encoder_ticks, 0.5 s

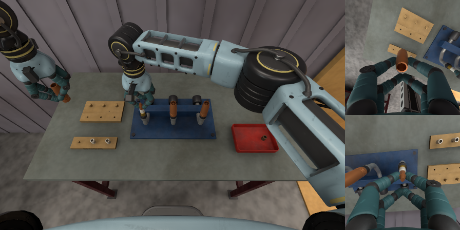R joints 87 -9 -92 60 -92 87 163, 476 109 182, 0 0 -100, 8 100 0, 5, tips 19 -10 130, 19 11 130, -19 5 128, -19 -4 128. L joints 99 73 -92 109 -85 96 -31, 439 338 263, 0 0 -100, 39 -92 0, 16, tips 19 15 130, 19 -17 130, -19 -4 127, -19 5 127. Torso joints 796. Base. Head 0 57. Camera 125 3 633, 55 0 -84, 0 -100 0
3036,1950,1006,2731,1000,3039,3904,5,19,-10,130,19,11,130,-19,5,128,-19,-4,128,3178,2882,1007,3290,1080,3140,1694,16,19,15,130,19,-17,130,-19,-4,127,-19,5,127,796,0,0,2048,2050,2693

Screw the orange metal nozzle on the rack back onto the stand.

3039,1924,1004,2704,1005,3041,3526,15,18,-15,130,19,16,131,-19,10,128,-19,-9,128,3178,2882,1007,3290,1080,3141,1693,1,19,-15,113,19,28,97,-19,26,102,-19,-25,103,796,0,0,2048,2050,2693
